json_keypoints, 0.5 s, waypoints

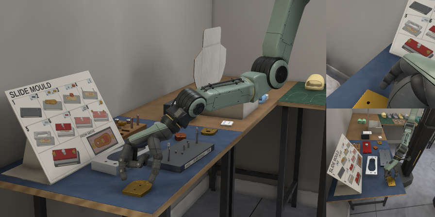R 318 597 41, -14 45 -88, 94 34 2, 38, tips 20 17 148, 19 96 150, 8 53 90, -13 49 80. Base. Camera -421 1606 545, 53 -81 -24, -84 -54 0
{"arm": {"points": [334.8, 543.2, 147.0, 290.1, 587.2, 40.6, 345.1, 607.1, 41.8], "thumb": [19.7, 16.5, 148.5], "index": [19.2, 95.7, 149.7], "middle": [7.7, 52.6, 89.6], "ring": [-13.4, 48.6, 79.6]}, "base": [0.0, 0.0, 0.000]}

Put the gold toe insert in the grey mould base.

{"arm": {"points": [335.5, 542.7, 129.1, 290.1, 586.2, 22.8, 345.0, 606.1, 23.6], "thumb": [19.0, 16.7, 148.6], "index": [19.6, 95.6, 150.0], "middle": [7.7, 52.6, 89.7], "ring": [-13.4, 48.6, 80.0]}}
